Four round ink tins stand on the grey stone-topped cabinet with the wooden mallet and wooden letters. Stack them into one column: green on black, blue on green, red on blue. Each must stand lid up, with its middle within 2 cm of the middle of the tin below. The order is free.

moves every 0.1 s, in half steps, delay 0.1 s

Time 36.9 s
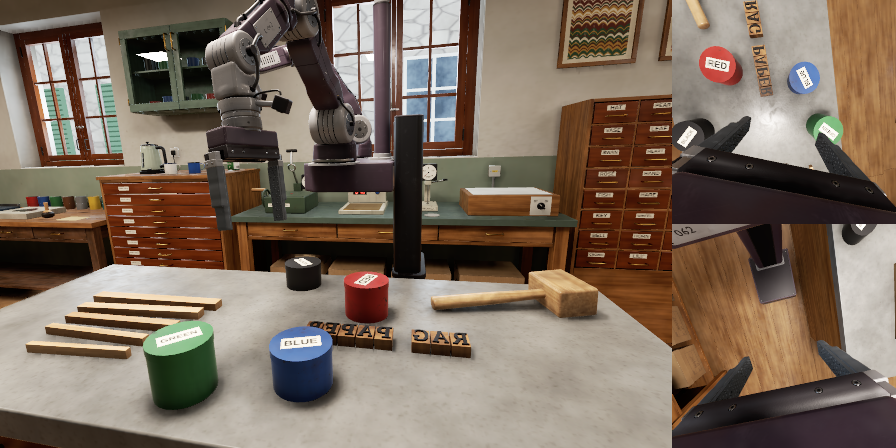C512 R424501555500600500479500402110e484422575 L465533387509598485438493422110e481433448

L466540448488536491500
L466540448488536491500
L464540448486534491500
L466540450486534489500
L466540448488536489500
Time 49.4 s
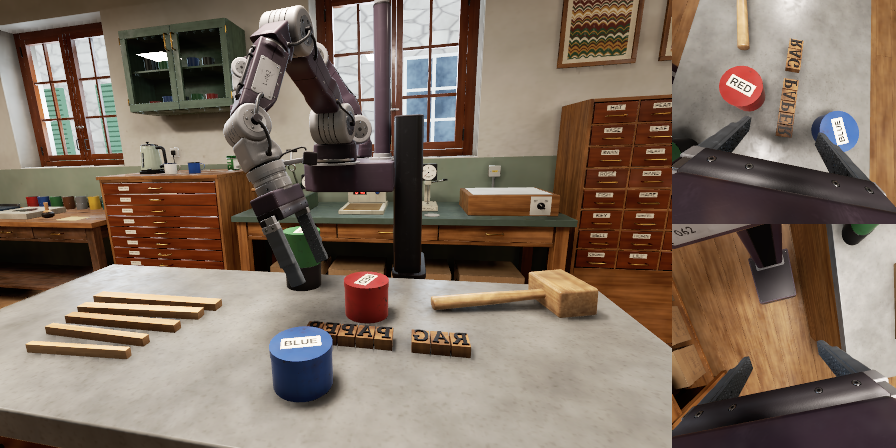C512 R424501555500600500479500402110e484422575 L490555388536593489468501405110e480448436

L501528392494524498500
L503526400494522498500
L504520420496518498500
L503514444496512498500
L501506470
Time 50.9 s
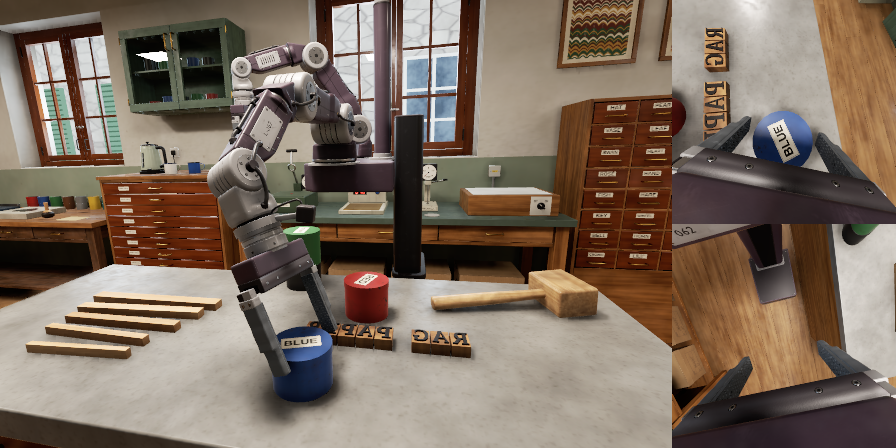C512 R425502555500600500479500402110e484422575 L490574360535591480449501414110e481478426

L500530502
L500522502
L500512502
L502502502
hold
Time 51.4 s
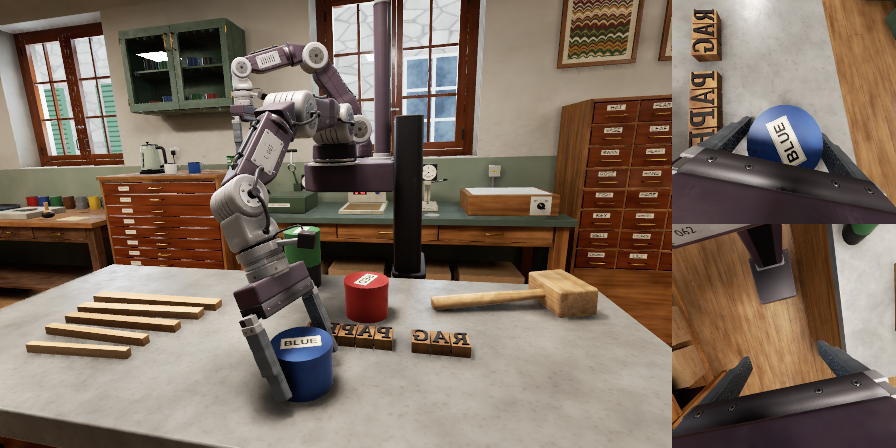C512 R425501555500600500479500402110e484422575 L490581360535591480449501414110e481483426

hold
hold
hold
L500498504500500500460
L500498504500500500460
L502498502500500500460
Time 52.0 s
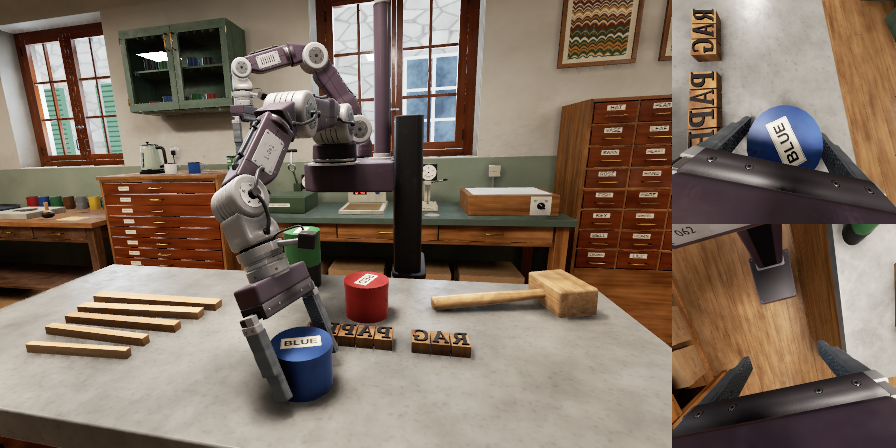C512 R425502555500600500479500402110e484422575 L490580360535591480449500414095e481483426

L502498502500500500490
L502494502498500500490
L502480502498500502490
L500460506500498502500
L501438524500492500500
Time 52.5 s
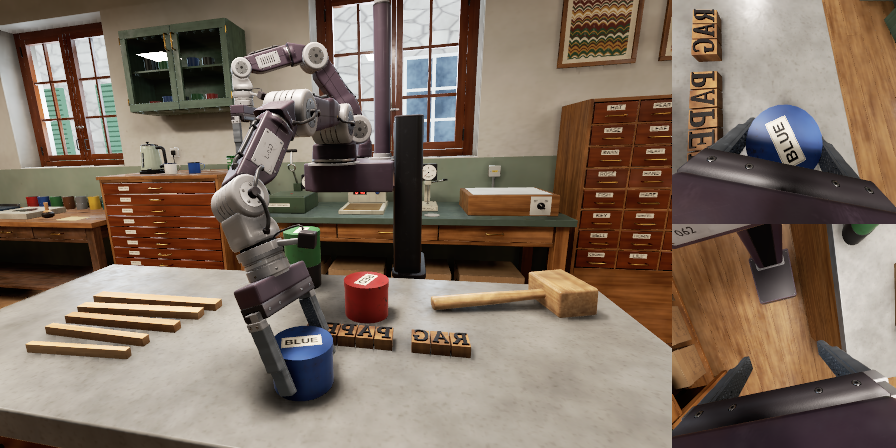C512 R425502554500600500479500402110e484422575 L490579360535591479449500414092e481479426

L500424546500486500500
L499418568500478500500
L498420586502472500500
L497426596502470498500
L497434600502470498500
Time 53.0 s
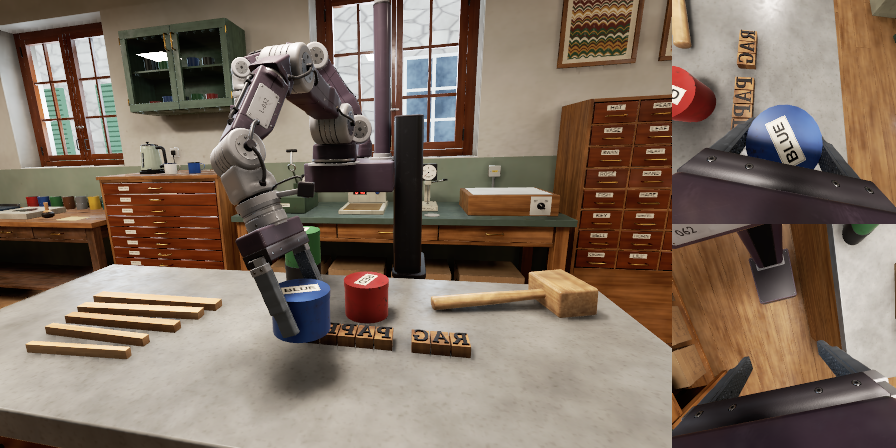C512 R425502555500600500479500402110e484422575 L489560375537591485465499406092e479454433

L495440604502470500500
L495444606502472500500
L493448610502476500500
L495454612504480498500
L495460614504482498500
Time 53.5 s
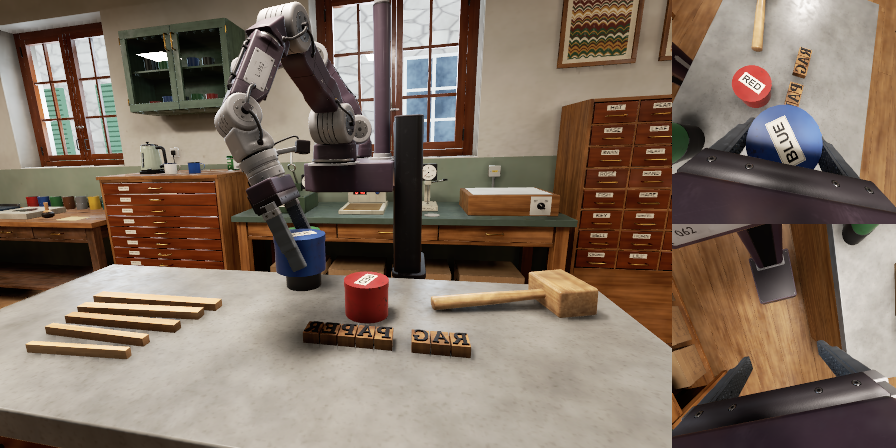C512 R425502555500600500479500402110e484422575 L487546402540591494487499401092e478435447

L493466614502486500500
L493472614502490500500
L493476614
L492482616
L493488614502502500500
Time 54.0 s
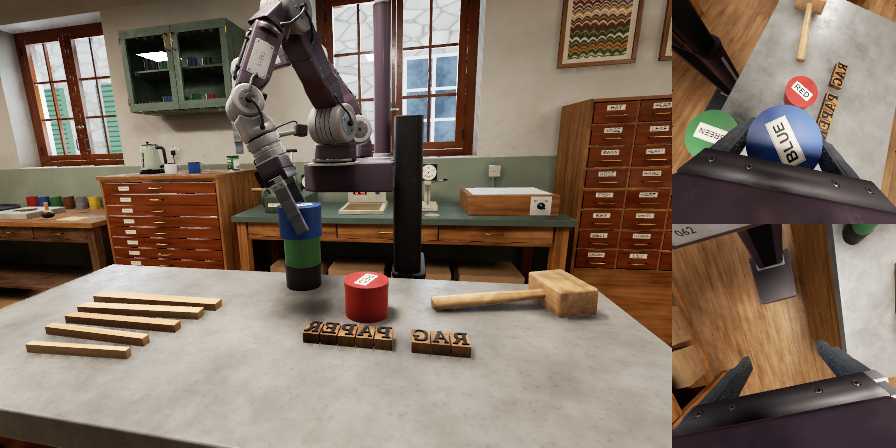C512 R425502555500600500479500402110e484422575 L485539431541591497496499400092e477423464

L493494606502508500500
L494498592502512500500
L497500572504512500500
L500502552504510500500
L501500528
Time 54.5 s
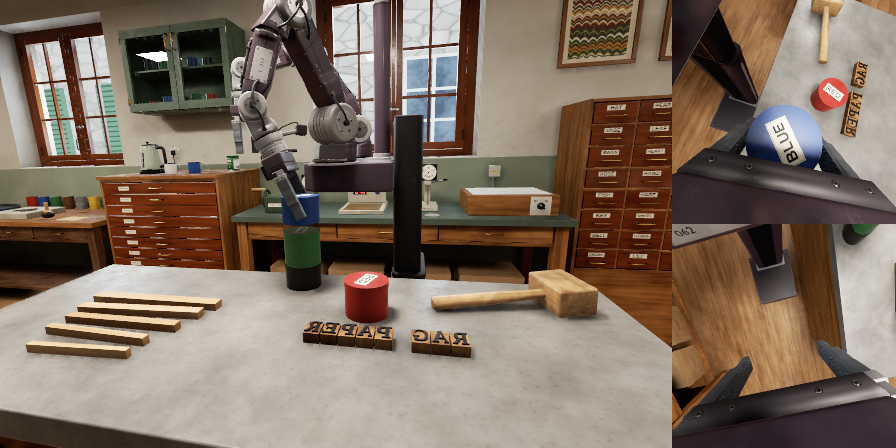C512 R424502555500600500479500402110e484422575 L482539454541591494487499401092e476419476

L501498512
hold
hold
hold
L502508502
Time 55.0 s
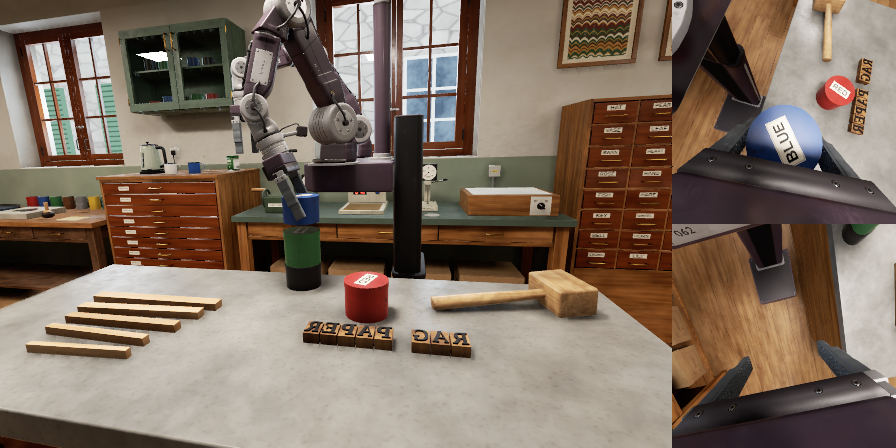C512 R424502555500600500479500402110e484422575 L482539456540591494486500401092e476419476

L500518502
L500520502
L500516502
L502512502
L502506502
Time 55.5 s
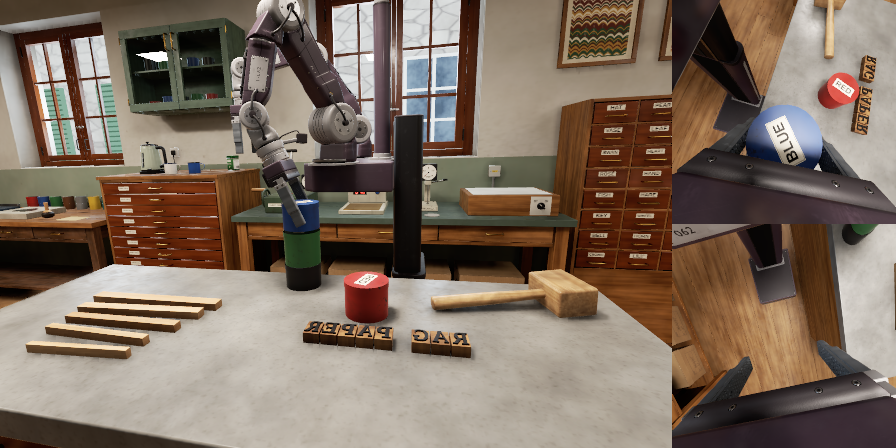C512 R424502555500600500479500402110e484422575 L482544456541591494486500401092e471422473

hold
L502498502
hold
hold
L502502502498500500518
hold
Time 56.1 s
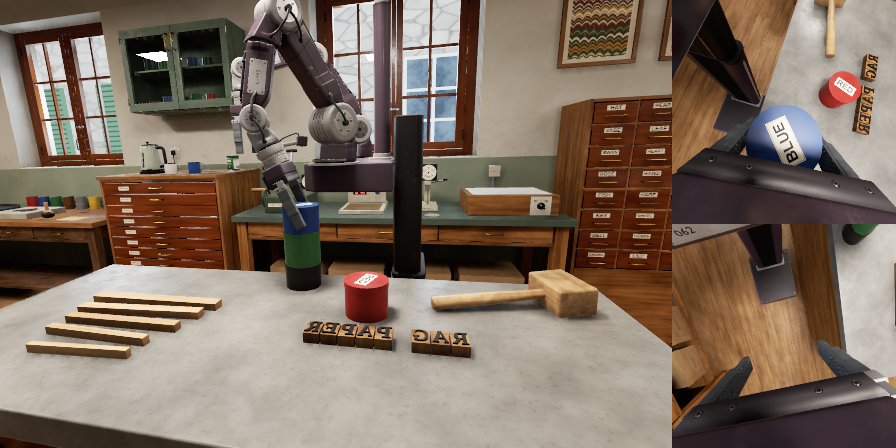C512 R424502555500600500479500402110e484422575 L482545456541591495486501401092e471422472

hold
hold
hold
hold
L508476500500498500500
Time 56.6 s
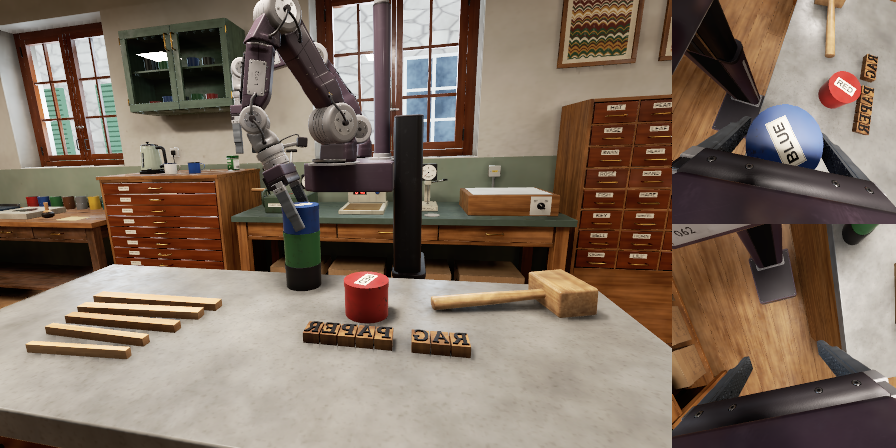C512 R424502555500600500479500402110e484422575 L482545456541591494486500401110e470422472

L516452501500492500500
L532434500500482502500
L548430496500474502500
L561440491500468502500
L563456483500464502500
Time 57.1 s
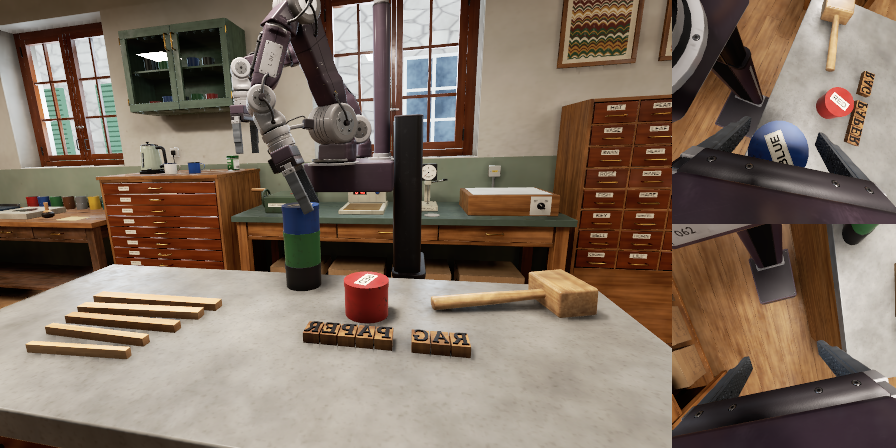C512 R425502555500600500479500402110e484422575 L489532455539592500500500400110e487414480

L564476469500460504500
L564494457498462504500
L563518443498468504500
L559538429496476506500
L550556422496484508500
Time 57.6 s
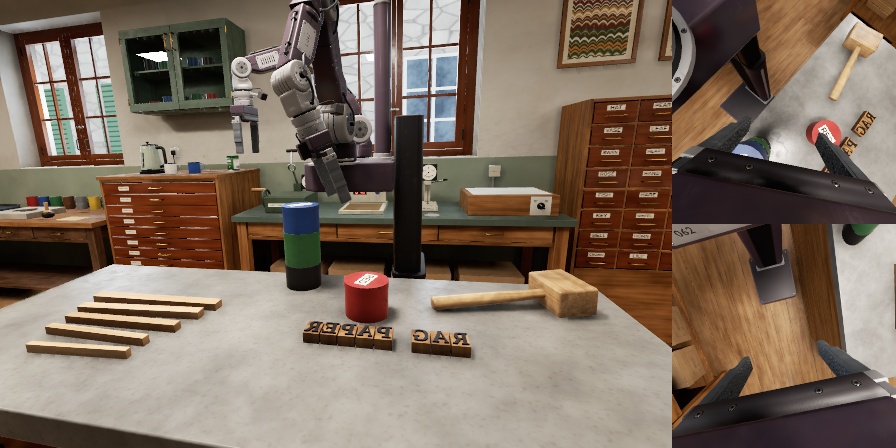C512 R425502555500600500479500402110e484422575 L506530444532594512532501405110e495416471

L540566422494492510500
L530574423494498510500
L524578427494502510500
L519576433494504508500
L517572441492502506500
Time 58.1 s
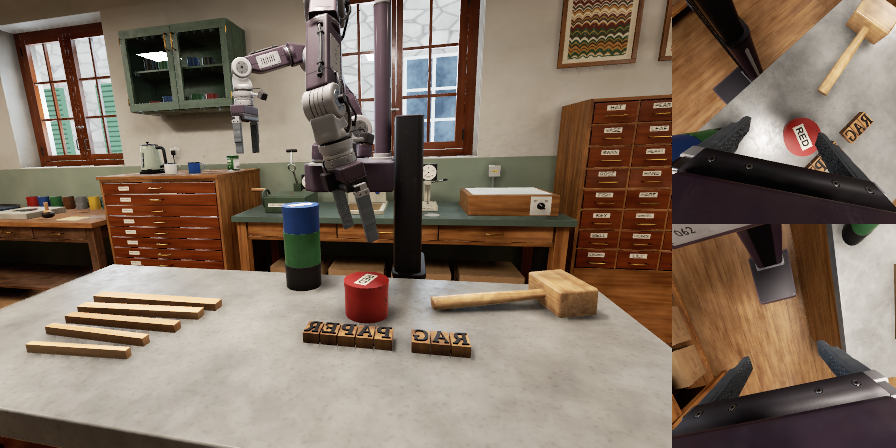C512 R425501555500600500479500402110e484422575 L515549424523597511536502407110e500430447

L512558455494502506500
L510542468
L505520484496500502500
L502506496
hold
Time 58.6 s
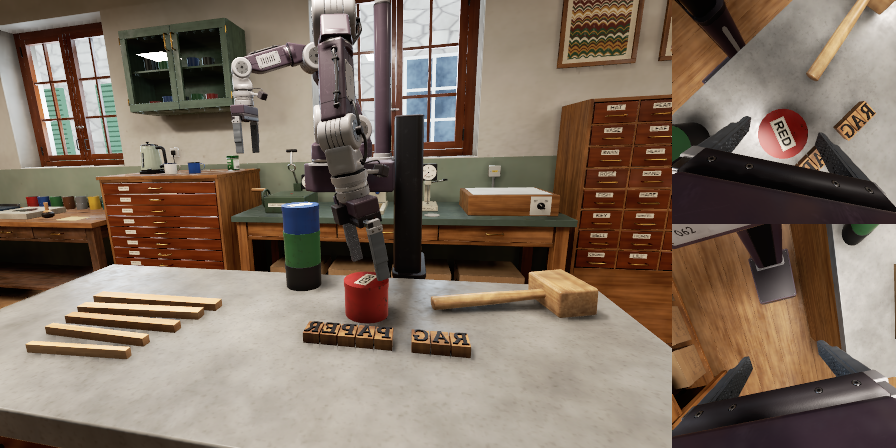C512 R425501555500600500479500402110e484422575 L517561415519598508536501407110e503438440

hold
hold
hold
hold
L498498500
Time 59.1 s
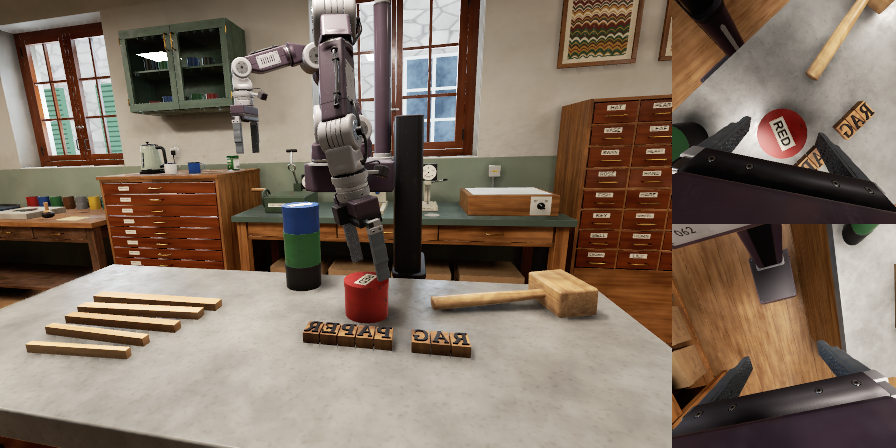C512 R425501555500600500479500402110e484422575 L517561415519598507536500407110e503438440

hold
L498498502
hold
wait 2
L500520502
L500540502
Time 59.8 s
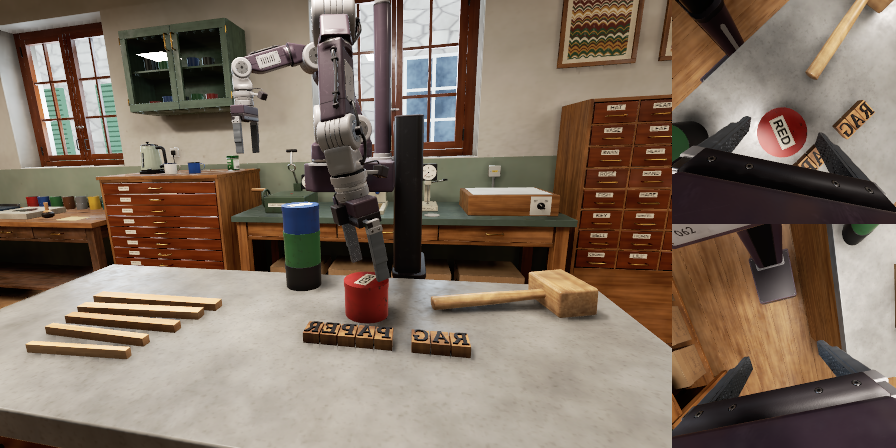C512 R425501555500600500479500402110e484422575 L517561415519598507536500407110e503439439

L500554502
L500556502
L500552502
L500544504
L500534502
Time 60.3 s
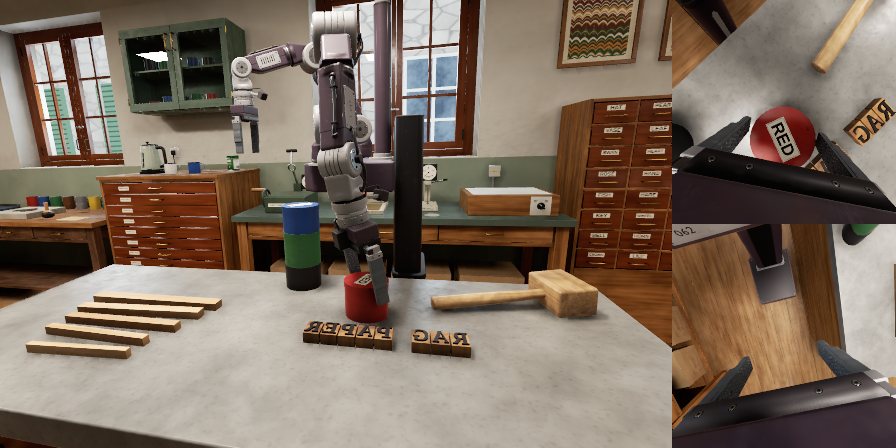C512 R425501555500600500479500402110e484422575 L517575415519598508536501407110e503450432

L500524502
L500512502
L500504502
hold
L500498502500502500500
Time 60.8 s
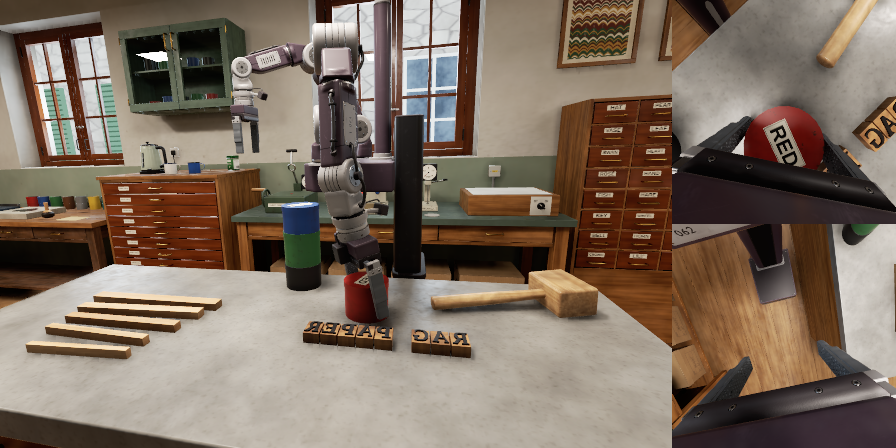C512 R425501555500600500479500402110e484422575 L517580415519598508536500407110e503453430

hold
hold
L500498502500500500460
L500498502500500500460
L500498502500500500460
